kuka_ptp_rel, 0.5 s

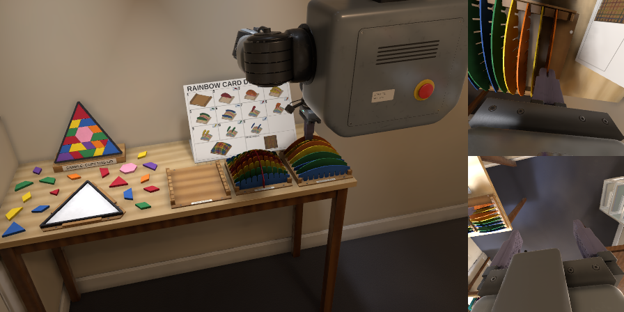R joints -26 136 17 101 -65 36 127, 465 -437 411, 0 0 -100, 0 -100 0, 94. L joints 79 -3 -110 68 -68 -3 72, 466 -48 85, 0 0 -100, 100 -2 0, 2. Torso joints 656. Base. Camera -777 505 840, 83 -18 -53, -23 -97 -4

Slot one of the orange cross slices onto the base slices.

L: PTP_REL {A1 1.10, A2 0.51, A3 0.90, A4 1.40, A5 -1.13, A6 0.26, A7 0.70}
L: GRIP(0.1)
